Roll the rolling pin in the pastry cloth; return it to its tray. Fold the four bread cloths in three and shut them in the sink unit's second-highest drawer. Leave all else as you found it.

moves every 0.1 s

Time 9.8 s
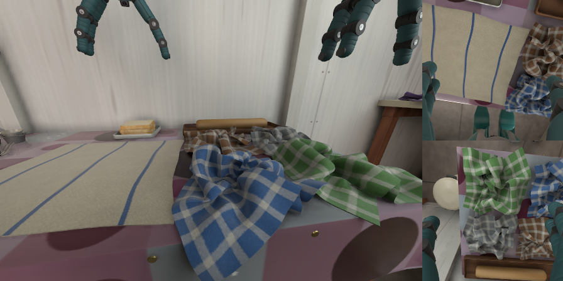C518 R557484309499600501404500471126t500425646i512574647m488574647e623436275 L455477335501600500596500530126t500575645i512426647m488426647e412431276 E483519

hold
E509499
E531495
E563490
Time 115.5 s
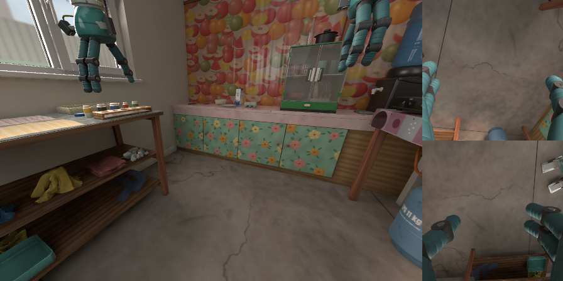C520 R576484339500600499455500411079t500452646i512548647m488547647e612443277 L432494355502598518509482598126t500575645i512426647m488426647e385447287 E506520

B503511559
B503510556
B503510552
B503509548
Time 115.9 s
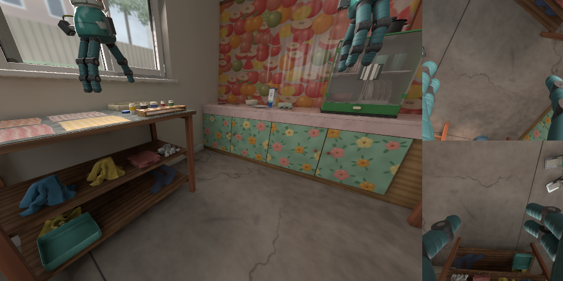C520 R576484339500600499455500411079t500452646i512548647m488547647e610443279 L432495355502598517509482598126t500575645i512426647m488426647e383447285 E506520

B503508544
B502507539
B502506535
B502506531
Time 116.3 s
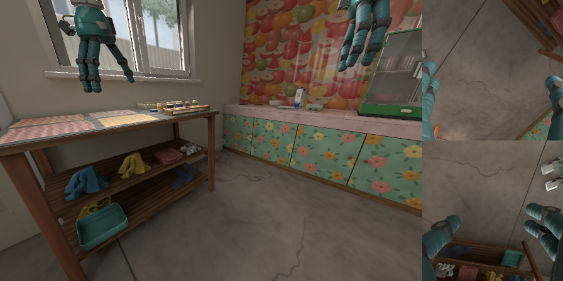C520 R576484339500600500455500411079t500452646i512548647m488547647e612443277 L432495355502598517509482598126t500575645i512426647m488426647e385447287 E506520

B501505526
B501504521
B501503516
B501502512
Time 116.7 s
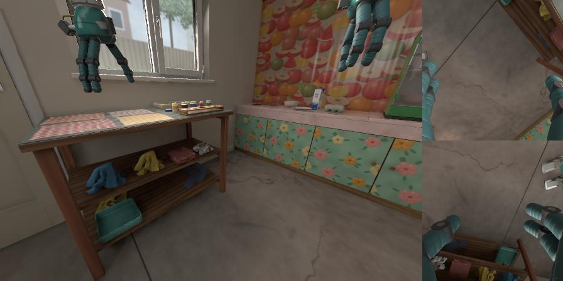C520 R576484339500600500455500411079t500452646i512548647m488547647e612443277 L432494355502598518509482598126t500575645i512426647m488426647e385447287 E506520

B500501507
hold
hold
hold
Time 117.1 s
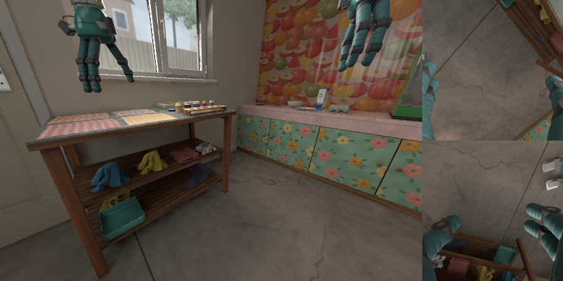C520 R576484339500600500455500411079t500452646i512548647m488547647e612443277 L432494355501598517509482598126t500575645i512426647m488426647e385447287 E506520

hold
hold
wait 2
E512497
E538491
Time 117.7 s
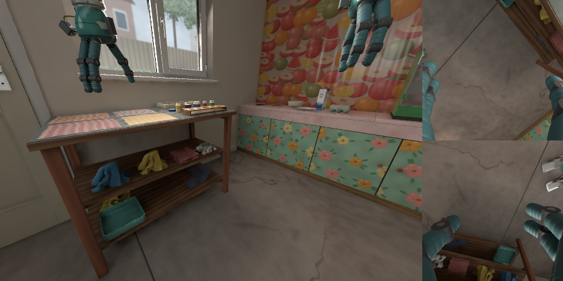C520 R576484339500600500455500411079t500452646i512548647m488547647e612443276 L433494355501598517510483598126t500575645i512426647m488426647e385447288 E506520

E572484
E600479
E615476
E612476
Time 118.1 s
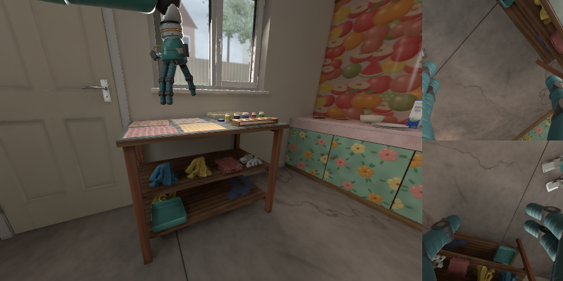C516 R606486310500600500430500429079t500452646i512548647m488547647e622445239 L475496369507598516539483590126t500575645i512426647m488426647e409448320 E524516

E590480
E556488
hold
hold
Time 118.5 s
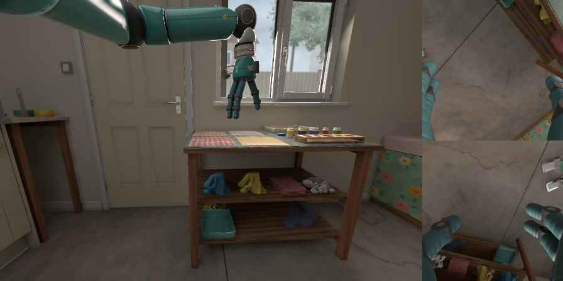C512 R629487265500600500408500460079t500452646i512548647m488547647e617447194 L528498368512598513570483570126t500575645i512426647m488426647e449450347 E545512

hold
hold
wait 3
B500500503
B500500508
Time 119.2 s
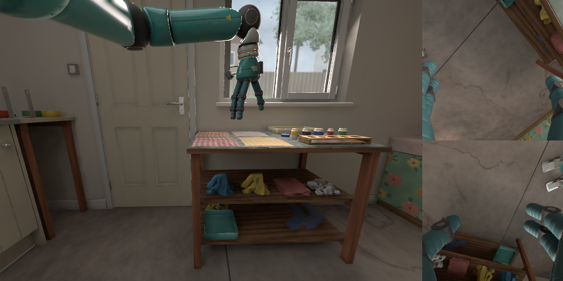C511 R630487264500600500408500461079t500452646i512548647m488547647e617447192 L530498368512598512570483569126t500575645i512426647m488426647e450450347 E546512

B500500515
B500500521
B500500527
B500500532
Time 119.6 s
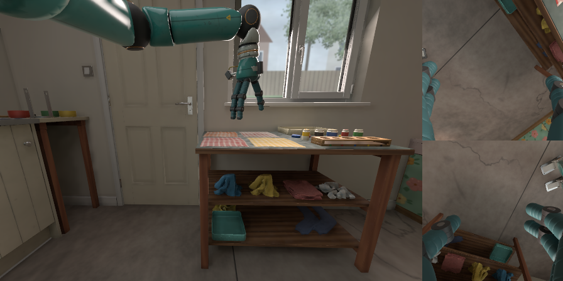C511 R630487264500600500408500461079t500452646i512548647m488547647e617447192 L530498368512598512570483569126t500575645i512426647m488426647e450450347 E546512

B500500538
B500500543
B500500549
B500500554
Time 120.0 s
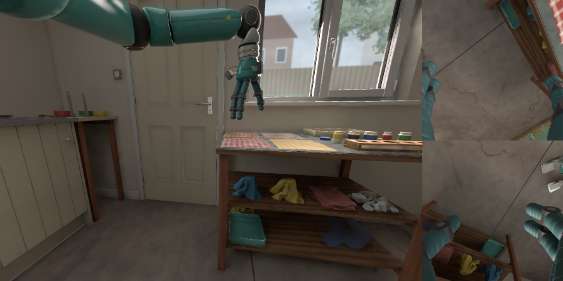C511 R630487264500600500408500461079t500452646i512548647m488547647e617447192 L530498368512598512570482569126t500575645i512426647m488426647e450450347 E546512

B500500558
B500500562
B500500566
B500500570
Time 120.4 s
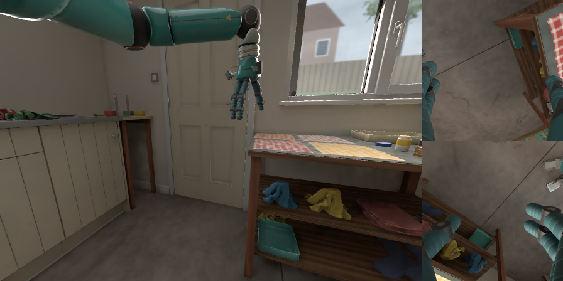C511 R630487264500600500408500461079t500452646i512548647m488547647e617447192 L530498368512598512570482569126t500575645i512426647m488426647e450450347 E546512

B500500573
B500500576
B500500579
B500500581
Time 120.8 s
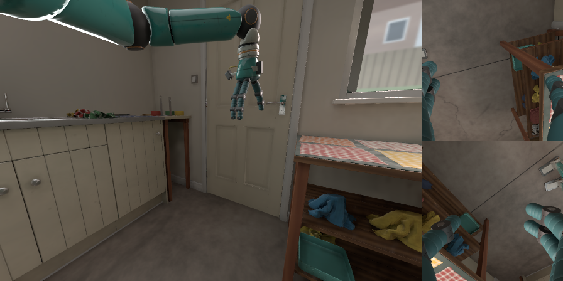C511 R630487264500600499408500461079t500452646i512548647m488547647e617447192 L530498368512598512570482569126t500575645i512426647m488426647e450450347 E546512

B500500582
B500500583
B500500584
B500500584
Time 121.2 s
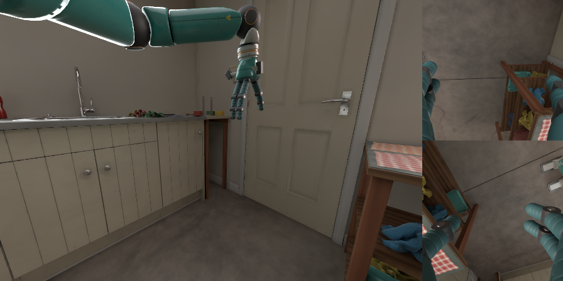C511 R630487264500600499408500461079t500452646i512548647m488547647e617447197 L530498368512598512570482569126t500575645i512426647m488426647e446450346 E546512

B500500584
B500500584
B500500583
B500500581
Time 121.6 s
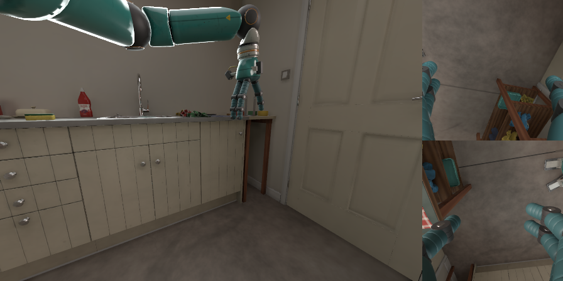C511 R630487264500600499408500461079t500452646i512548647m488547647e617447197 L530498368512598512570482569126t500575645i512426647m488426647e446450346 E546512

B500500579
B500500577
B500500574
B500500571
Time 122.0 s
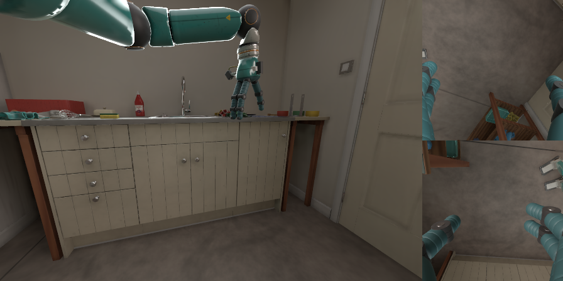C511 R630487264500600499408500461079t500452646i512548647m488547647e617447192 L530498368512598512570482569126t500575645i512426647m488426647e450450347 E546512

B500500567
B500500564
B500500560
B500500555
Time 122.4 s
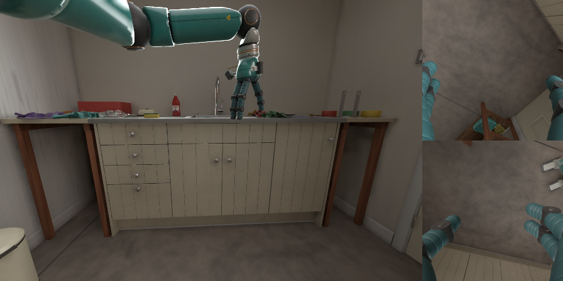C511 R630487264500600499408500461079t500452646i512548647m488547647e617447192 L530498368512598512570482569126t500575645i512426647m488426647e450450347 E546512

B500500550
B500500545
B500500540
B500500534
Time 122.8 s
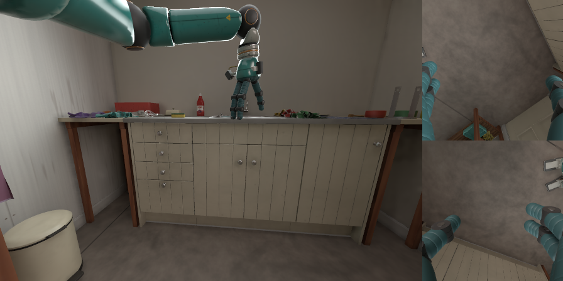C511 R630487264500600499408500461079t500452646i512548647m488547647e617447192 L530498368512598512570482569126t500575645i512426647m488426647e450450347 E546512

B500500529
B500500523
B500500517
B500500511
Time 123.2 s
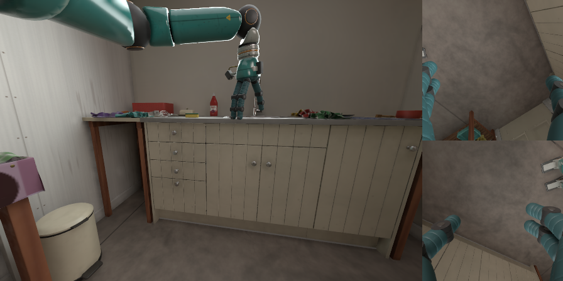C511 R630487264500600499408500461079t500452646i512548647m488547647e617447192 L530498368512598512570482569126t500575645i512426647m488426647e450450347 E546512

hold
hold
hold
hold
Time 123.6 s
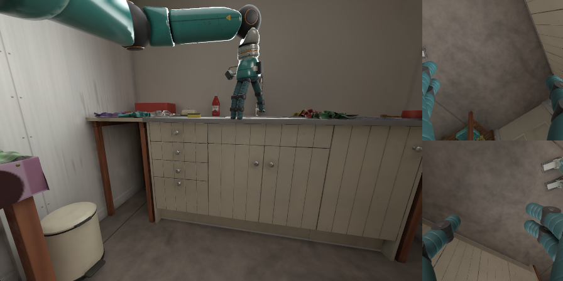C511 R630487264500600500408500461079t500452646i512548647m488547647e617447192 L530498368512598512570483569126t500575645i512426647m488426647e450450347 E546512

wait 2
B502502502
B504506505
B506510509
B508513512
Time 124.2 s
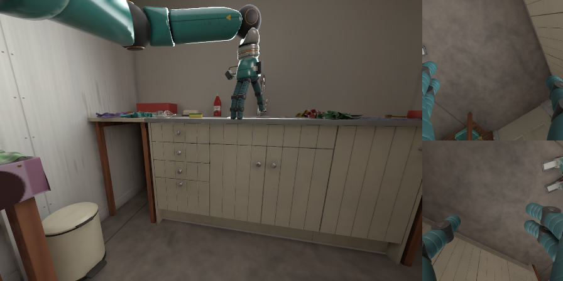C511 R630487264500600500408500461079t500452646i512548647m488547647e617447192 L530498368512598513570482569126t500575645i512426647m488426647e450450347 E546512

B510516514
B512519517
B514522520
B516525522
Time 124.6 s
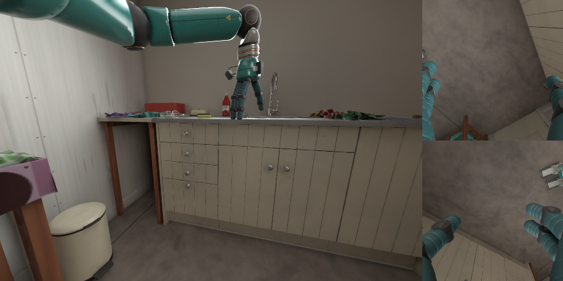C511 R630487264500600500408500461079t500452646i512548647m488547647e617447193 L530498368512598513570482569126t500575645i512426647m488426647e450450347 E546512

B517528524
B519530527
B520532529
B521534530
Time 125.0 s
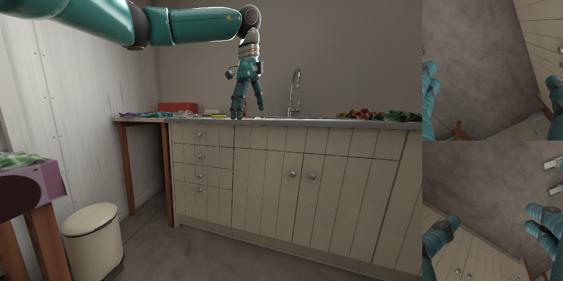C511 R630487264500600500408500461079t500452646i512548647m488547647e617447196 L530498368512598513570482569126t500575645i512426647m488426647e448450349 E546512

B522536532
B523537533
B523538534
B524539535
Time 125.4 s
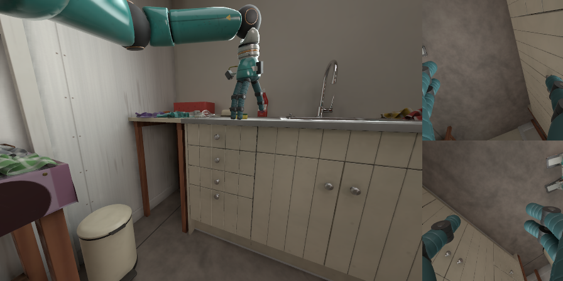C511 R630487264500600500408500461079t500452646i512548647m488547647e617447192 L530498368512598512570482569126t500575645i512426647m488426647e450450347 E546512

B524539535
B524540535
B524540535
B524539534
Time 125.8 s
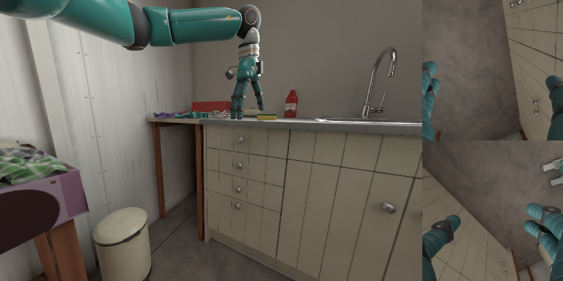C511 R630487264500600500408500461079t500452646i512548647m488547647e617447192 L530498368512598512570482569126t500575645i512426647m488426647e450450347 E546512

B523538534
B523536533
B522535532
B521534530
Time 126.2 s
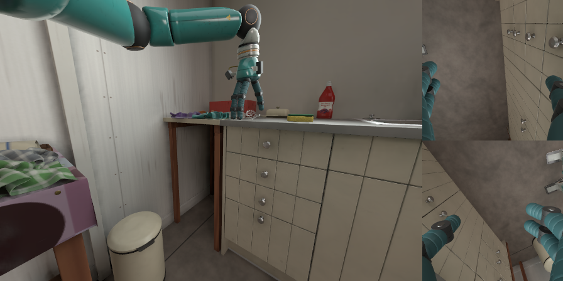C511 R630487264500600499408500461079t500452646i512548647m488547647e617447192 L530498368512598512570482569126t500575645i512426647m488426647e450450347 E546512

B520532528
B518530526
B517527524
B515524522
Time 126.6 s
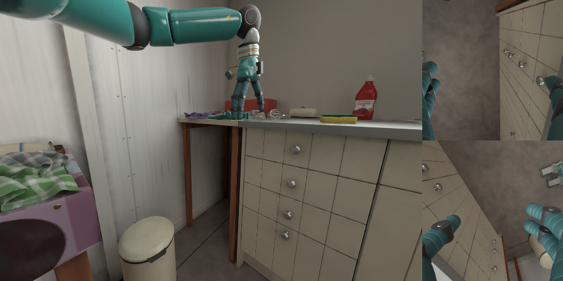C511 R630487264500600499408500461079t500452646i512548647m488547647e617447192 L530498368512598512570483569126t500575645i512426647m488426647e451450347 E546512

B514521520
B512519517
B510516514
B508512511
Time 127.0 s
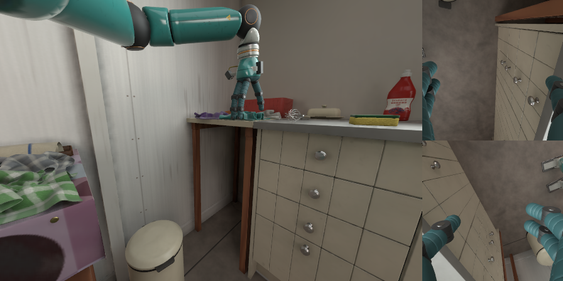C512 R630487264500600499408500461079t500452646i512548647m488547647e617447192 L530498368512598512570483569126t500575645i512426647m488426647e450450347 E546512

B505508508
B503505505
hold
hold
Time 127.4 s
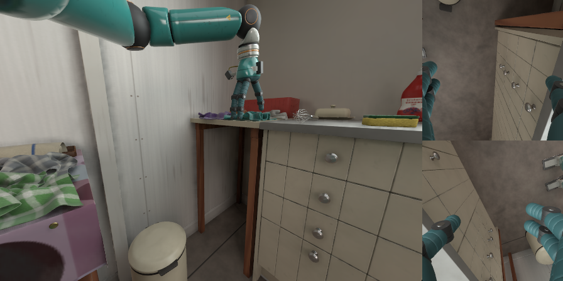C511 R630487264500600500408500461079t500452646i512548647m488547647e617447192 L530498368512598512570483569126t500575645i512426647m488426647e451450347 E546512

hold
hold
hold
hold
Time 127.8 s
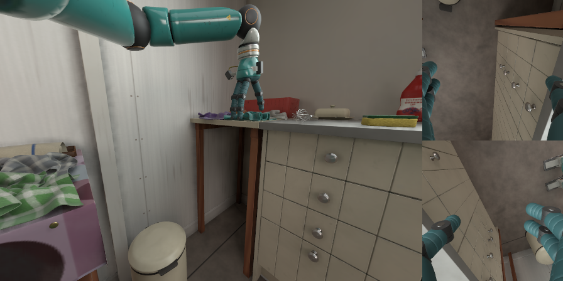C511 R630487264500600500408500461079t500452646i512548647m488547647e617447192 L530498368512598512570483569126t500575645i512426647m488426647e450450347 E546512

E492503
E469513
E436527
E405541
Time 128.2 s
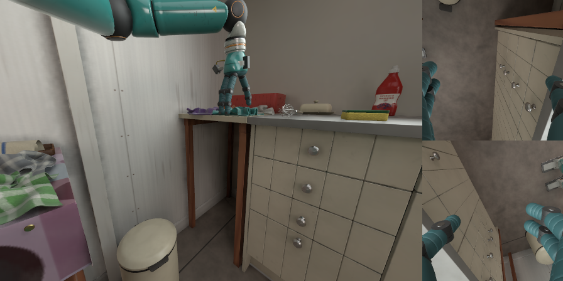C513 R627487273500600500411500454079t500452646i512548647m488547647e619446201 L520497370511598513565483574126t500575645i512426647m488426647e442450343 E542513

E387548
E386549
E404541
E437527
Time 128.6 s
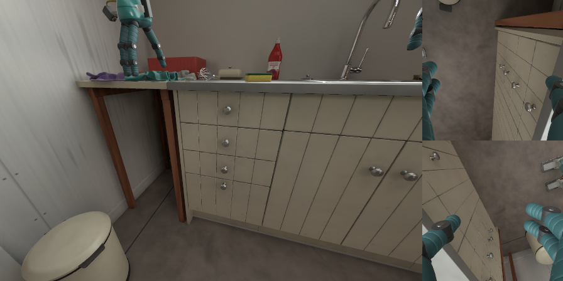C526 R588482330500600500445500416079t500452646i512548647m488547647e617441264 L447492362503598517521483596126t500575645i512426647m488426647e393445300 E512526

hold
hold
hold
hold
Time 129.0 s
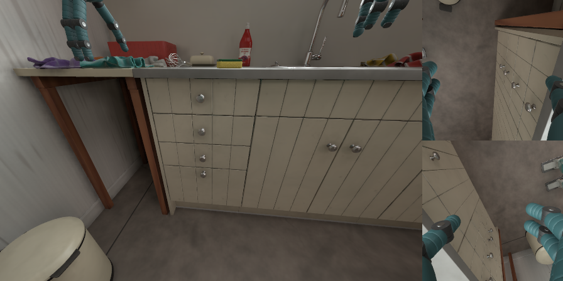C528 R576481340500600500455500411079t500452646i512548647m488547647e612440277 L433491355501598517510483598126t500575645i512426647m488426647e385444288 E506529

hold
hold
L503503500501502501500t500497500i500503500m500503500
L506506500502505501500t500488500i500511500m500511500
L511511499503508502500t500487500i500512500m500512500
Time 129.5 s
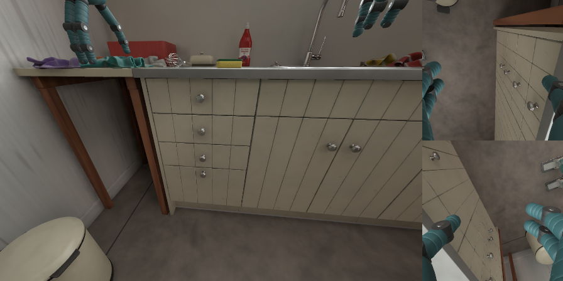C528 R576481340500600500455500411079t500452646i512548647m488547647e612440277 L434493355501598519515481597117t500567646i512434647m488434647e385444288 E506529

L516515499505511503500t500489500i500511500m500511500
L518517500506513504500t500493500i500511500m500511500
L519519500506514504500t500495500i500511500m500511500
L520519499506514505500t500495500i500511500m500511500
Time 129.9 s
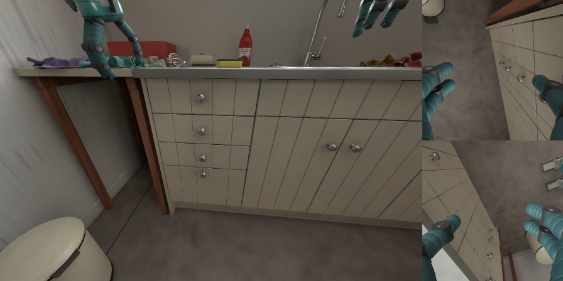C528 R576481340500600500455500411079t500452646i512548647m488547647e612440277 L441500355500596527532475591096t500558646i512446647m488446647e386447290 E506529

L520519499506514505500t500494500i500511500m500511500
L520519499506514504500t500493500i500511500m500511500
L519519499506514504500t500492500i500511500m500511500
L519519499506514504500t500491500i500505500m500505500
